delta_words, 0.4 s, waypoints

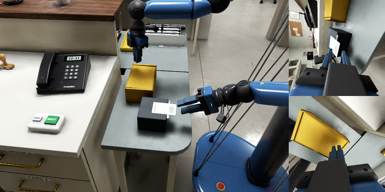R -40 521 862, -3 100 0, -62 -2 79, 5. L 135 565 584, -89 44 14, 44 90 -7, 30. Base. Camera 657, -1 66 75, 100 2 0

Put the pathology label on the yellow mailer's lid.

R near 1 tipaway 0 open 2 L left 30 down 13 away 5 cw 1 B500500500
